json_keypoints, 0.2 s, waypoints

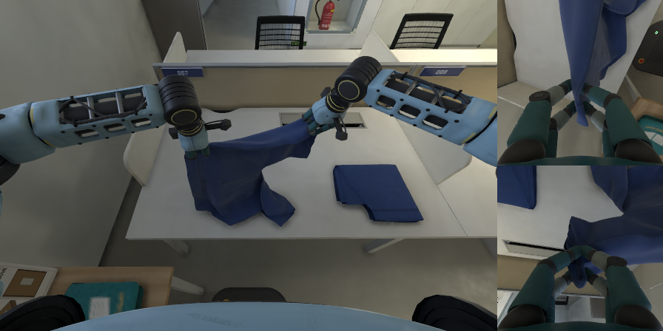R 584 -203 1125, 35 8 -93, -23 97 0, 0, tips 19 -2 131, 19 6 132, -19 8 130, -19 -9 130. L 496 138 1126, 29 6 -95, -93 -19 -30, 0, tips 19 -1 129, 19 -14 134, -19 -8 133, -19 8 133. Base. Head 0 55. Camera 127 0 1573, 57 0 -82, 0 -100 0
{"right": {"points": [541.6, -212.9, 1237.2, 586.3, -212.7, 1125.4, 581.6, -193.2, 1125.4], "thumb": [18.6, -2.4, 131.1], "index": [18.6, 6.4, 132.4], "middle": [-18.6, 8.0, 129.6], "ring": [-18.6, -9.0, 129.9]}, "left": {"points": [460.4, 130.0, 1240.3, 486.2, 135.7, 1122.8, 504.9, 139.5, 1128.8], "thumb": [18.6, -0.9, 129.1], "index": [18.6, -13.6, 134.3], "middle": [-18.6, -7.9, 132.8], "ring": [-18.6, 7.8, 132.5]}, "base": [0.0, 0.0, 0.000], "head": [0.000, 0.962]}

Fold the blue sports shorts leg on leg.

{"right": {"points": [562.7, -205.1, 1217.7, 606.7, -205.8, 1105.6, 602.0, -186.2, 1105.5], "thumb": [18.6, 26.6, 109.9], "index": [18.6, -35.7, 95.4], "middle": [-18.6, -28.4, 100.5], "ring": [-18.6, 28.3, 101.5]}, "left": {"points": [481.9, 137.2, 1221.3, 505.6, 142.3, 1103.3, 524.3, 146.2, 1108.9], "thumb": [18.6, -27.0, 110.3], "index": [18.6, 35.1, 94.9], "middle": [-18.6, 35.0, 96.2], "ring": [-18.6, -34.8, 96.1]}, "base": [0.1, 0.0, 0.000], "head": [0.000, 0.960]}
